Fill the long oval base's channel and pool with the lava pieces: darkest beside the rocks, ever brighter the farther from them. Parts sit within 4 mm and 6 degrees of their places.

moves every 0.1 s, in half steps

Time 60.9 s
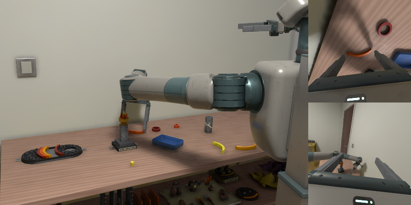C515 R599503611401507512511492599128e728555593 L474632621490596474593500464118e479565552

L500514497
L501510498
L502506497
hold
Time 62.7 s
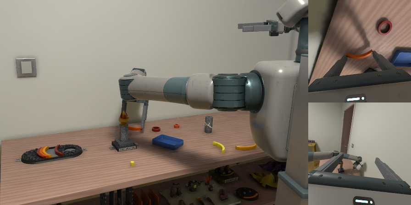C515 R599503611401507511511492599128e728555593 L472630620490596475593500463103e478563551

L423462463499516502500
L398472453500520500500
L386482446500524500500
L384488442500524500500
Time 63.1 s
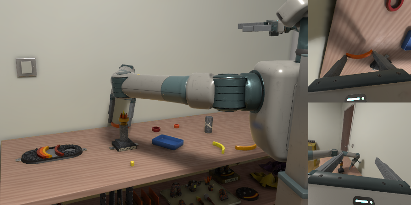C515 R599503611401507511511492599128e728555593 L454625612487596476587500451103e472560544

L386494439500526500500
L391496435500526500500
L397498431502526501500
L401498425500524503500
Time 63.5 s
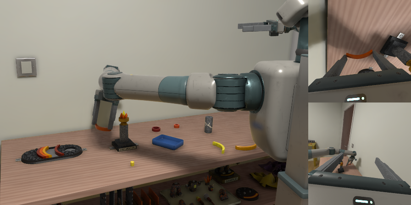C515 R599503611401507511511492599128e728555593 L434625600483596479578500438103e464559533

L405496420500524503500
L411496415500524500500
L416496411500526500500
L421496405500526500500
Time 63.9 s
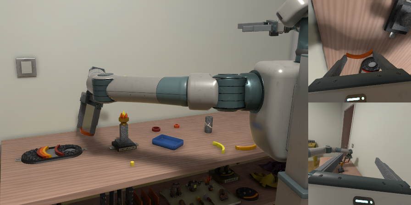C515 R599503611401507511511492599128e728555593 L418625585480596482568500426103e458558518

L426496401500526500500
L430496396500524500500
L435498393500524500500
L439498391500524500500
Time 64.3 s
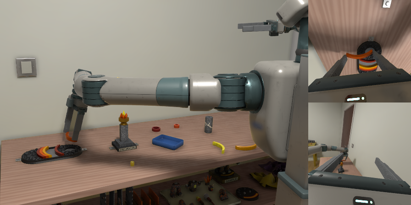C515 R599503611401507511511492599128e728555593 L405625567477596485555500417103e453556500

L447500396500522500500
L455502410500518500500
L468510432500514500500
L479516455500510500500
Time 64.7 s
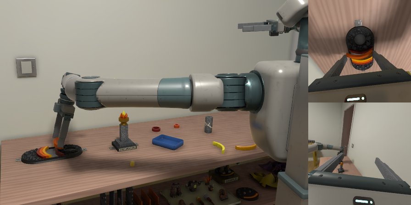C515 R599503611401507511511492599128e728555593 L397627552476596488546500411103e451555484

L490516473
L495510486
L499504494499502502500
hold
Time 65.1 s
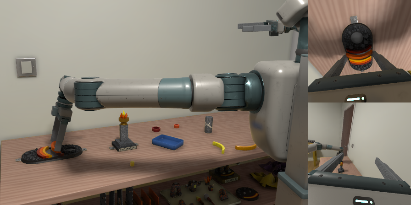C515 R599503611401507512511492599128e728555593 L396629550475596488544500410103e451555482

hold
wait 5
L503496500501500498500
L503500500
L503504500
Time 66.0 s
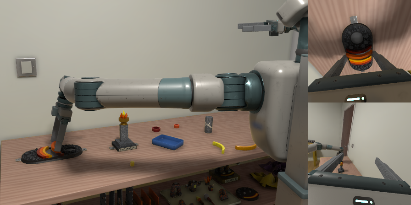C515 R599503611401507511511492599128e728555593 L396629550476596488543500410103e451555482

L503508500
L503508500
L504508498
L502510497
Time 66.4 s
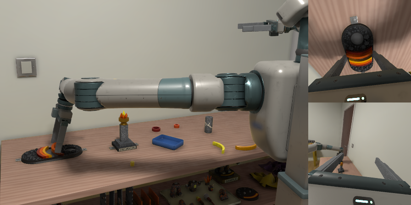C515 R599503611401507512511492599128e728555593 L396631550476596488543500410103e451555482

L504510498
L504510501
L506508502
hold
